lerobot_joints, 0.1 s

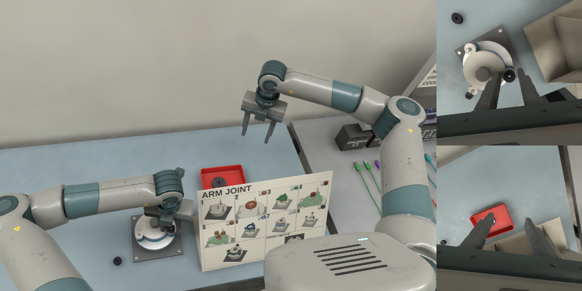R joints 89 38 -89 95 -91 90 -87, 646 -220 229, 0 0 -100, -59 -80 0, 68. L joints 74 34 -93 126 -108 88 70, 446 114 111, 0 0 -100, -40 -92 0, 37. Torso joints 801. Base. Camera 59 170 1079, 54 -24 -80, -29 -95 9
{"right_j1.pos": 88.6, "right_j2.pos": 38.5, "right_j3.pos": -88.7, "right_j4.pos": 94.6, "right_j5.pos": -91.4, "right_j6.pos": 90.4, "right_j7.pos": -87.5, "right_grip.pos": 53, "left_j1.pos": 74.0, "left_j2.pos": 34.0, "left_j3.pos": -93.0, "left_j4.pos": 126.5, "left_j5.pos": -108.0, "left_j6.pos": 88.2, "left_j7.pos": 69.8, "left_grip.pos": 29, "t1.pos": 800.5, "forward.pos": 0.0, "left.pos": 0.0, "turn_left.pos": 0.0}

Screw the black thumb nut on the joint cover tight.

{"right_j1.pos": 88.5, "right_j2.pos": 38.5, "right_j3.pos": -88.7, "right_j4.pos": 94.6, "right_j5.pos": -91.4, "right_j6.pos": 90.4, "right_j7.pos": -87.4, "right_grip.pos": 53, "left_j1.pos": 70.4, "left_j2.pos": 34.1, "left_j3.pos": -88.7, "left_j4.pos": 126.7, "left_j5.pos": -109.0, "left_j6.pos": 91.7, "left_j7.pos": 104.7, "left_grip.pos": 29, "t1.pos": 800.5, "forward.pos": 0.1, "left.pos": -0.1, "turn_left.pos": 0.0}
